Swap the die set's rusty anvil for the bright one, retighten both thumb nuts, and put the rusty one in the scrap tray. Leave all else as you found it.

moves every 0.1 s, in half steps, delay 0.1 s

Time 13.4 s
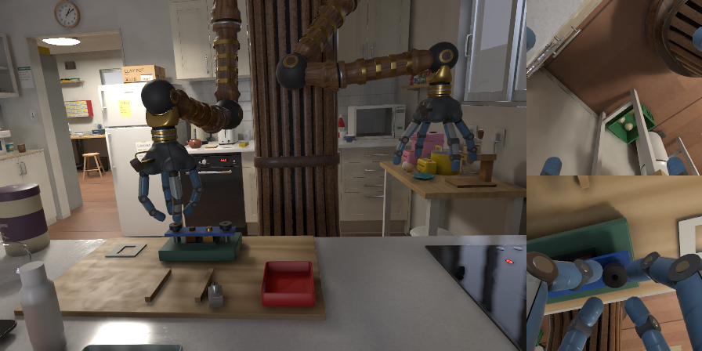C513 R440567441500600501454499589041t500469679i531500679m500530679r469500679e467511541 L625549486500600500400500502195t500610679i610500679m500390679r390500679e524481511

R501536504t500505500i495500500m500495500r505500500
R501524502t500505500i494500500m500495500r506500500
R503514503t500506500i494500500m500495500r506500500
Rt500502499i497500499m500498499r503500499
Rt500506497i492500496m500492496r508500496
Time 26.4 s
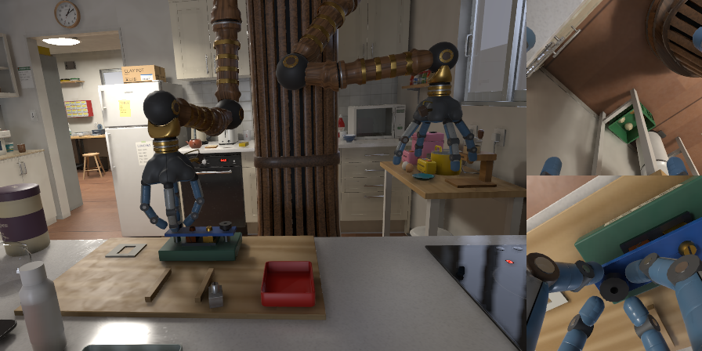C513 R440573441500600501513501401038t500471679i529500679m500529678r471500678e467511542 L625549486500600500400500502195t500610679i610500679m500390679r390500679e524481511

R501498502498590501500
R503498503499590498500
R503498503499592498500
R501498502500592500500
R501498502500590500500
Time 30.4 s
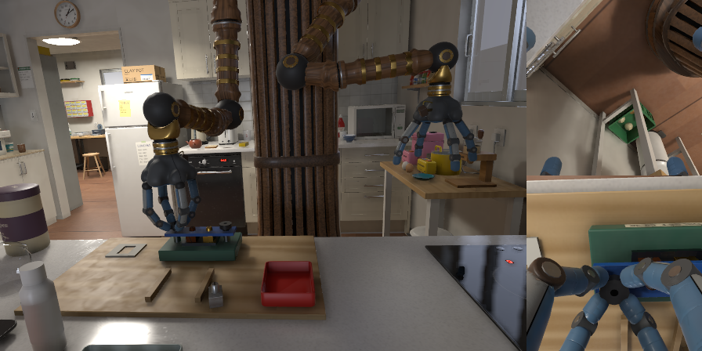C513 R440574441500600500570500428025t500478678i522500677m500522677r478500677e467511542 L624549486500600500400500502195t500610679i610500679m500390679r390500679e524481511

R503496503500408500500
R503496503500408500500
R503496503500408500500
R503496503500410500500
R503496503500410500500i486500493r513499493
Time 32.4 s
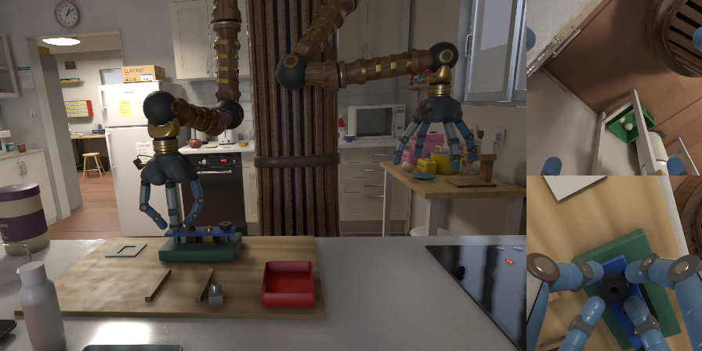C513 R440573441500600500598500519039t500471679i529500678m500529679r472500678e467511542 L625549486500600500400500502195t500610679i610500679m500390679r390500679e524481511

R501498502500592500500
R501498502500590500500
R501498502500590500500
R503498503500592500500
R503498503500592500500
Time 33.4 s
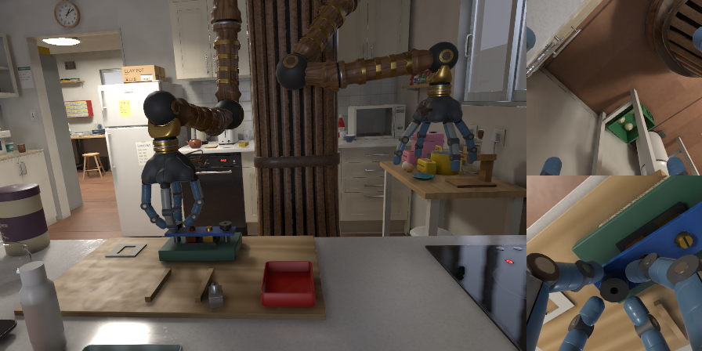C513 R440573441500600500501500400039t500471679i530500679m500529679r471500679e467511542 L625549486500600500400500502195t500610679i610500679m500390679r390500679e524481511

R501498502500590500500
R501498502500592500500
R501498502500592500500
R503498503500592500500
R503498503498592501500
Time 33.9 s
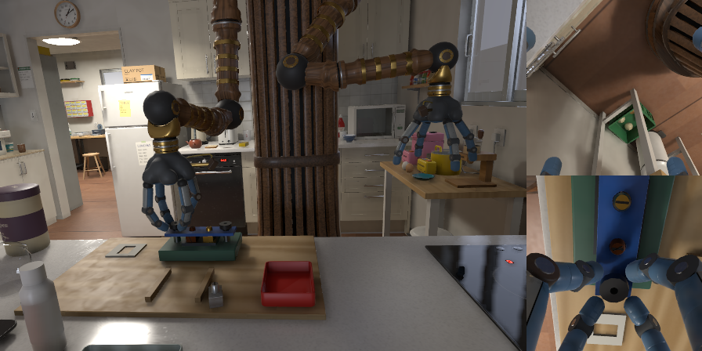C513 R440573441500600501424500435039t500471679i530500679m500529679r471500679e467511541 L625549486500600500400500502195t500610679i610500679m500390679r390500679e524481511

R500498503498590501500
R500498503499590498500
R501498502499592498500
R501498502500592500500
R501498502500590500500
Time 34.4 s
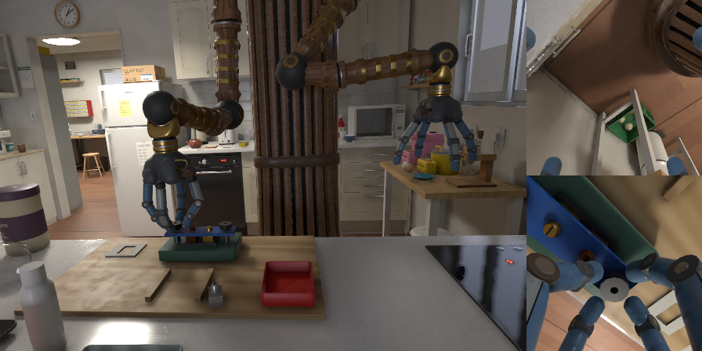C513 R440573441500600500402500518039t500471679i530500679m500529679r471500679e467511542 L625549486500600500400500502195t500610679i610500679m500390679r390500679e524481511

R503498503500590500500t500503500i497500500m500498500r503500500
R504500502500592500500t500505500i494500500m500495500r505500500
R503502500498592501500t500505500r505500500
R501502502498566501500t500505500i495500500m500495500r505500500
R501500504500528500500t500503499i495500498m500496498r504500498
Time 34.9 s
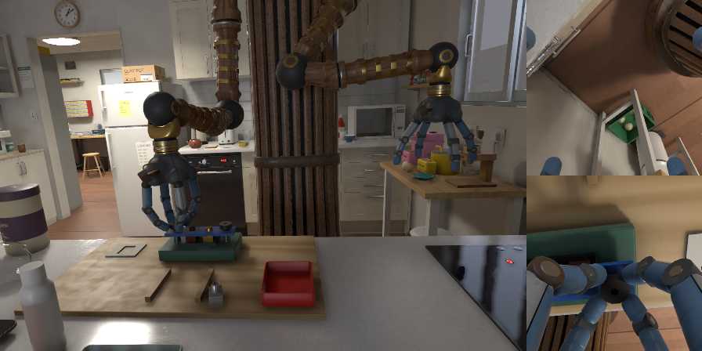C513 R440574441500600500448500586030t500476679i525500679m500525679r475500679e467511542 L625549486500600500400500502195t500610679i610500679m500390679r390500679e524481511

Rt500506497i490500495m499491495r510500495
Rt500510494i484500491m499485492r515500492
Rt500511494i484501491r515500492
R501496502500476500500t500511494i484501491m500485492r516500492
R503496503500438500500
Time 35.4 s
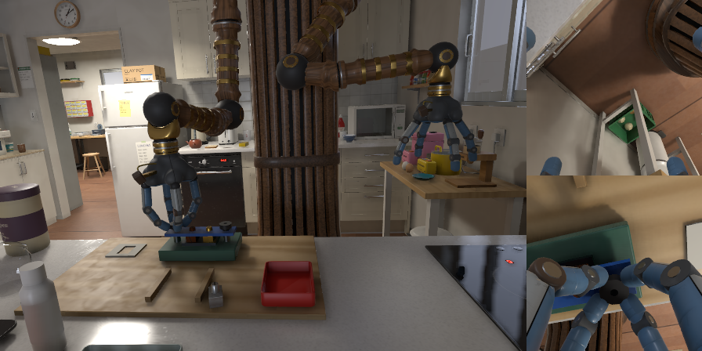C513 R440574441500600500452500588026t500478678i522500678m500523678r477500678e467511542 L625549486500600500400500502195t500610679i610500679m500390679r390500679e524481511

R503496503500414500500i484499491
R503496503500408500500i484498492
R503496503500408500500
R503496503498408501500
R503496503498408501500
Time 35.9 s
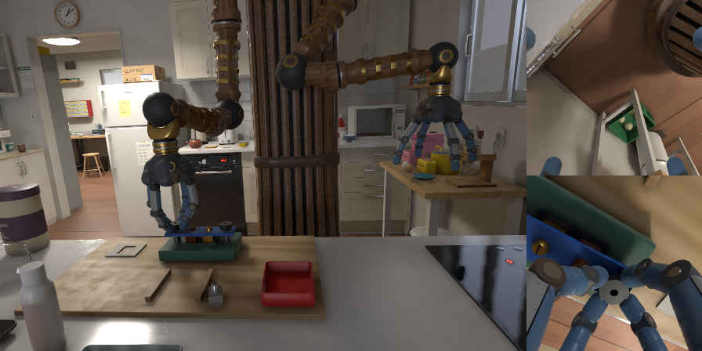C513 R440574441500600500403500525025t500478678i522501678m499523678r477499678e467511542 L625549486500600500400500502195t500610679i610500679m500390679r390500679e524481511

R503496503500410500500m502485493r516502492
R501496502500410500500
R501496502500408500500
R501496502500408500500
R501496502500408500500
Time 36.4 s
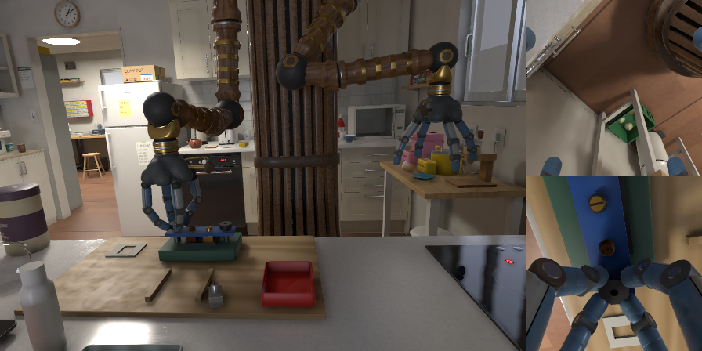C513 R440574441500600500419500442025t500478678i522501678m500523678r477500678e467511542 L625549486500600500400500502195t500610679i610500679m500390679r390500679e524481511

R501496502500408500500
R501496502500408500500
R501496502500410500500
R501496502498410501500
R501496502498408501500
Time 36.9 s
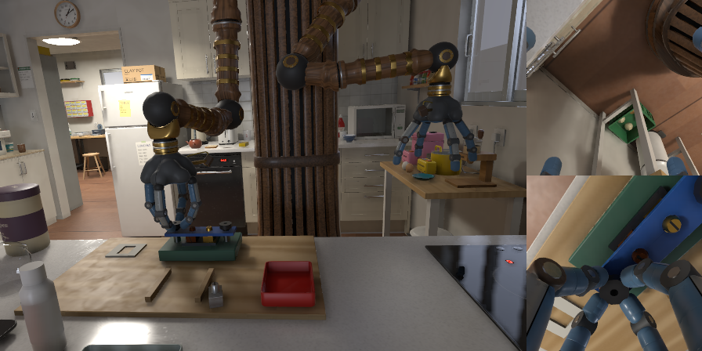C513 R440574441500600500493500400025t500478678i522500678m500522678r477499678e467511542 L625549486500600500400500502195t500610679i610500679m500390679r390500679e524481511

R501496502500408500500
R501496502500408500500
R501496502500408500500i484498491m503485492r516503491
R501496502500408500500
R501496502500410500500
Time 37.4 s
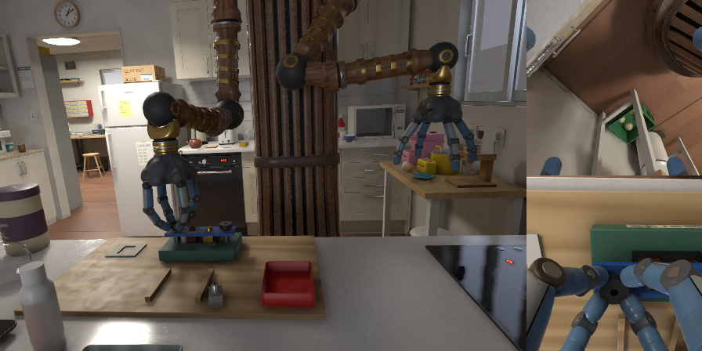C513 R440574441501600500572500431025t500478678i522500678m500522678r478500678e467511542 L625549486500600500400500502195t500610679i610500679m500390679r390500679e524481511

R503496503498410501500
R503496503498408501500
R503496503501408502500
R503496503501408502500
R503496503500408500500
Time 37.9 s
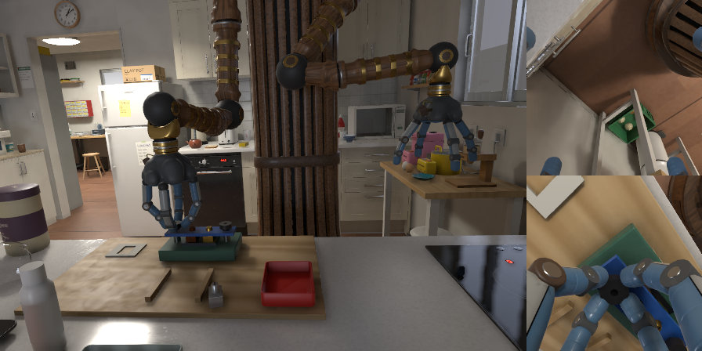C513 R440574441500600500599500511025t500478678i522500678m501522678r478500678e467511542 L625549486500600500400500502195t500610679i610500679m500390679r390500679e524481511

R503496503500408500500t500508496i488498494m501489494r512501494
R503496503500408500500t500503499i496499498m500496498r504500498
R503496503500410500500t500499500i501500500m500501500r499500500
R501496502500438500500t500499500i501500500
R501498502498474501500t500499500i502500500m501502500r499501500
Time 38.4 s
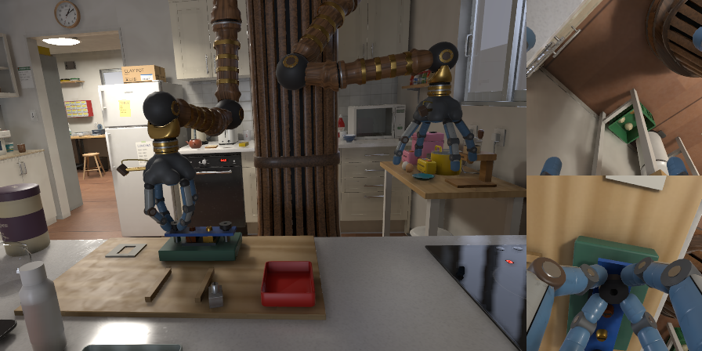C513 R440574441500600501557500582028t500476679i524500679m500524678r476499679e467511542 L625549486500600500400500502195t500610679i610500679m500390679r390500679e524481511

Rt500498500i502500500m501502500r498501500
R503498503500500500500t500497500i503500500m501504500r497501500
Ri503500500m500503500r497500500
R501498502500502500500t500498500i503500500
R501498502500528500500t500498500m499502500r498500500
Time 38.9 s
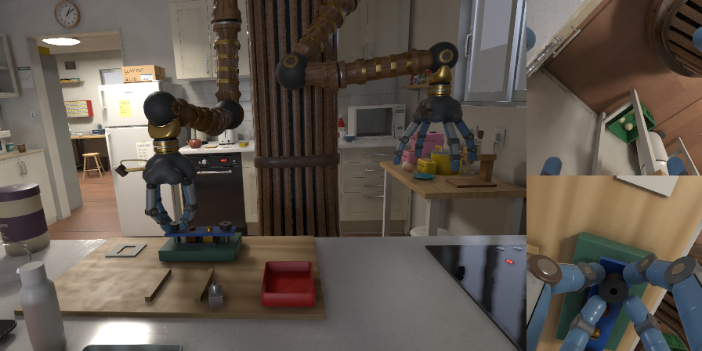C513 R440574441500600500553500585035t500473679i527500678m501527678r473500678e467511542 L625549486500600500400500502195t500610679i610500679m500390679r390500679e524481511

R501496502500566500500
R501496502500586500500i501500500
R501496502500592500500
R501498502500592500500
R501498502498592501500
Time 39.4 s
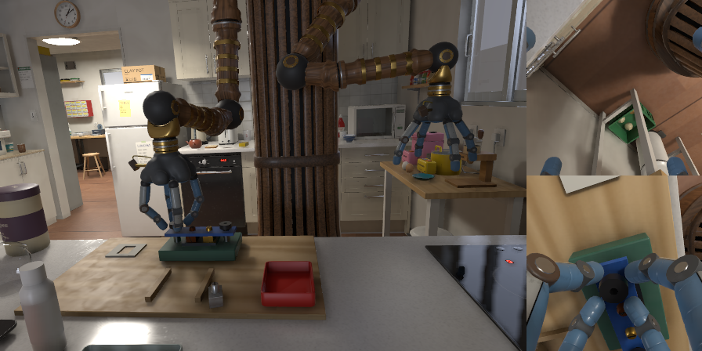C513 R440573441500600500594500533038t500471679i529500679m500529678r471500678e467511542 L625549486500600500400500502195t500610679i610500679m500390679r390500679e524481511

R501498502500592500500
R503498503500590500500
R501498502500590500500
R501498502500592500500
R501498502500592500500
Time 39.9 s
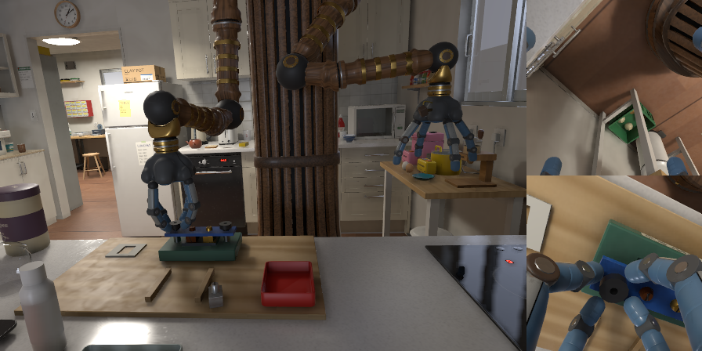C513 R440573441500600500586500449038t500471679i529500679m500529678r471500678e467511542 L625549486500600500400500502195t500610679i610500679m500390679r390500679e524481511

R501500502500592500500
R501498502500592500500
R501498502500590500500
R501498502500590500500
R503498503500592500500
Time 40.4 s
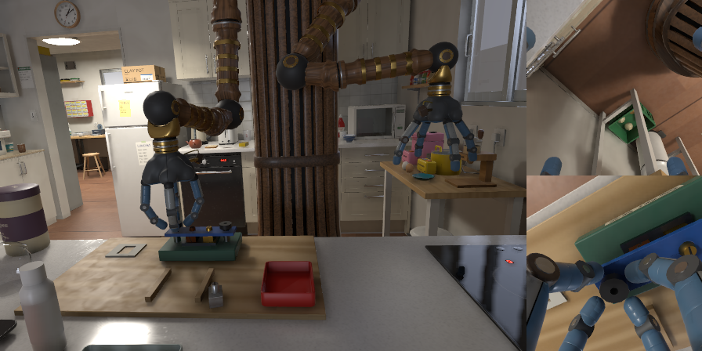C513 R440573441500600500515500401038t500471679i529500679m500529678r471500678e467511542 L625549486500600500400500502195t500610679i610500679m500390679r390500679e524481511

R503498503500592500500
R501498502500590500500
R501498502498590501500
R501498502498592501500
R501498502500592500500
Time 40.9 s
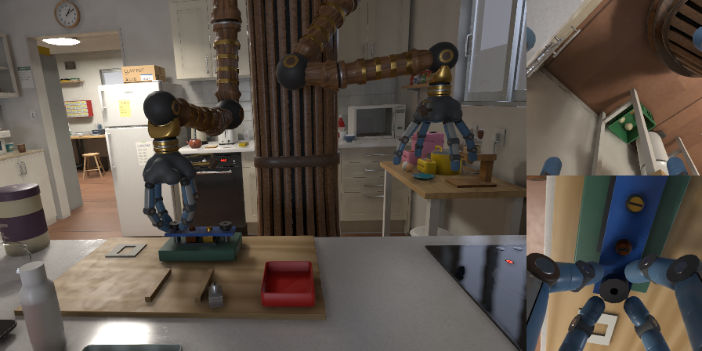C513 R440573441500600500434500425038t500471679i529500679m500529678r471500678e467511542 L625549486500600500400500502195t500610679i610500679m500390679r390500679e524481511

R501498502499590498500
R501498502500590500500
R501498504500592500500
R501498502500592500500
R501498502498592501500
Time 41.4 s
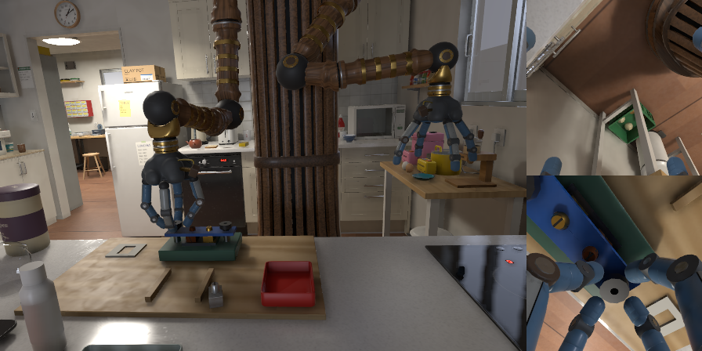C513 R440573441500600500400500504038t500471679i529500679m500529678r471500678e467511542 L625549486500600500400500502195t500610679i610500679m500390679r390500679e524481511

R501498502498590501500
R503498503500590500500t500503500i497500500m500498500r502500500
R503500503500592500500t500505500i496500500m500496500r504500500
R501500502500590500500t500505500i496500500
R501500502500560500500t500504500i495500500m500496500r504500500
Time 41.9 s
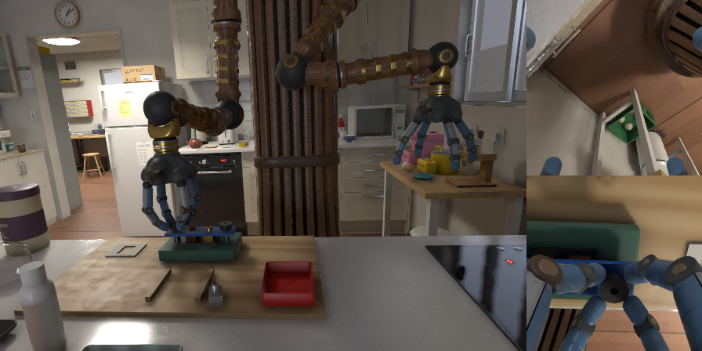C513 R440574441500600500439500579032t500475679i526500679m500527678r474500679e467511542 L625549486500600500400500502195t500610679i610500679m500390679r390500679e524481511

Rt500499500m500496500r504500500
Rt500502499i498500499m500499499r502500499
Rt500505498i494500497m500495497r506500497
Rt500509496i490500494m500490495r510500494
R503496503500468500500i489500494m500490495r511500494
R503496503500430500500i489500494m500490495
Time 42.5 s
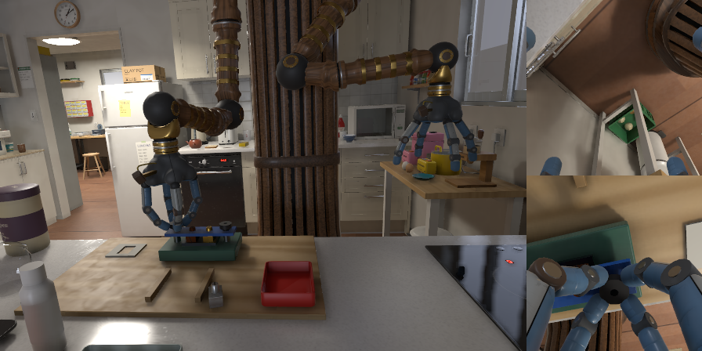C513 R440574441500600500454500589026t500478678i523500678m500523677r477500678e467511542 L625549486500600500400500502195t500610679i610500679m500390679r390500679e524481511

R503496503500412500500t500508496i488500494m500489495r511500495
R503496503500410500500t500509495i487500493m500488494r513500494
R501496502500408500500t500510495i485500492m500486493r514500493
R501496502500408500500
R501496502500408500500r514500492
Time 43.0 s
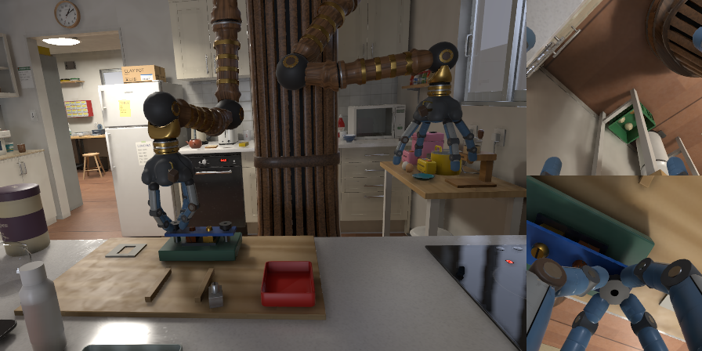C513 R440574441500600500405500530025t500478678i522500678m500523677r478500678e467511542 L624549486500600500400500502195t500610679i610500679m500390679r390500679e524481511

R501496502499408498500
R501496502499410498500
R501496502500410500500
R501496502500408500500
R501496502500408500500
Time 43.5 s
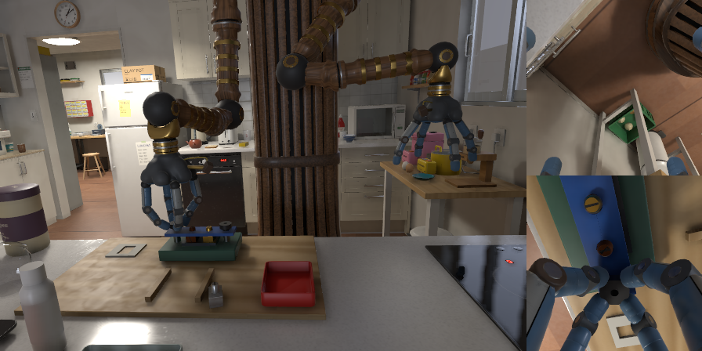C513 R440574441500600500416500446025t500478678i522500678m500522677r478500677e467511542 L624549486500600500400500502195t500610679i610500679m500390679r390500679e524481511

R501496502498408501500
R501496502498408501500
R501496502500408500500
R501496502500408500500
R501496502500410500500
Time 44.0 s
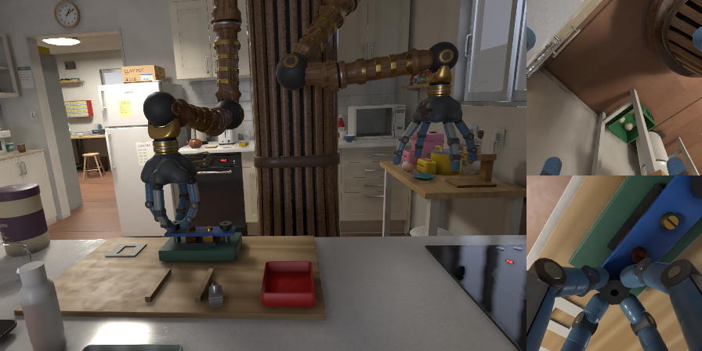C513 R440574441500600500488500401024t500478678i522500678m500522677r478500677e467511542 L625549486500600500400500502195t500610679i610500679m500390679r390500679e524481511

R501496502500410500500
R503496503500408500500
R503496503498408501500
R503496503498408501500
R503496503500408500500
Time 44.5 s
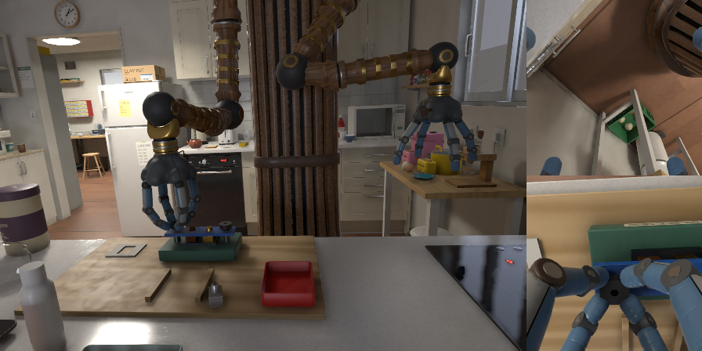C513 R440574441500600500568500427024t500478678i522500678m500522677r478500677e467511542 L625549486500600500400500502195t500610679i610500679m500390679r390500679e524481511

R501496502501408502500
R501496502500408500500
R503496503500410500500
R503496503498410501500t500510494m501487493r513501493
R503496503498408501500
